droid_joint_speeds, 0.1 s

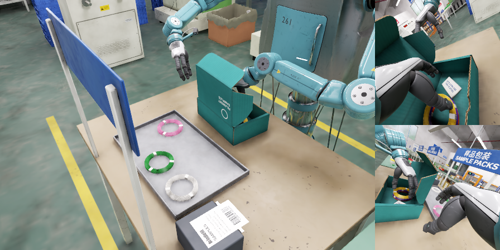R joints 23 66 -34 103 118 -43 -45, 424 -243 137, -4 47 -88, 65 68 34, 72, tips 15 3 125, 21 90 125, 4 90 125. L joints 47 21 -76 112 26 -59 35, 369 -67 76, 1 -15 -99, -62 77 -13, 82, tips 15 1 124, 22 -96 125, 4 -96 125. Torso joints 363. Base. Camera 958 603 657, -41 -68 -61, -83 56 -6

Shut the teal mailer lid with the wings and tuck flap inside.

[0.74, -0.36, -0.37, -0.40, -0.42, -0.70, 0.69, 0.25, 0.000, 0.000, 0.000, 0.000, 0.000, 0.000, 0.000, 0.000, 0.000, 0.22, 0.82, -0.01, 0.31, 1.01, 0.96, -0.83, 0.14, 0.000, 0.000, 0.000, 0.000, 0.000, 0.000, 0.000, 0.000, 0.000, -0.001, 0.000, 0.000, 0.00]
